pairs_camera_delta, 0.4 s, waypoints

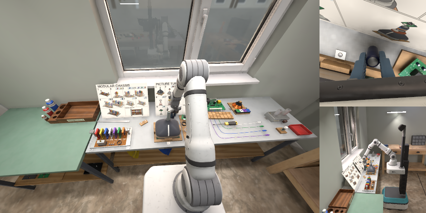R 117 80 940, 0 69 73, 90 -32 31, 23. Base. Camera 771, 0 -69 -72

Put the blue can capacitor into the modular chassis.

position x=-1 y=-97 z=-103 rotation rx=+1.4 ry=-0.5 rz=-0.5 grip=-23
